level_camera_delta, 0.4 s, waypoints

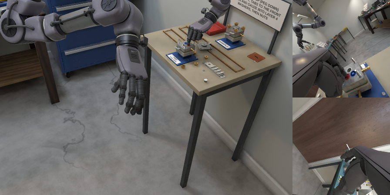R -44 506 564, -36 87 -34, 56 -10 -82, 96, tips 15 -12 123, 26 105 124, 5 106 125, -16 106 122, -40 102 103. L 239 708 1217, -25 95 -19, 76 32 56, 0, tips 21 -44 80, 21 -50 125, 5 -44 74, -11 -40 66, -27 -37 59. Base. Camera 797, 2 66 75, 100 -3 0

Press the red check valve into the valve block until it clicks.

R499500500t500500500 L498506503501500500500t500500500i499507497m500500500r500499500l500500500 B500500500
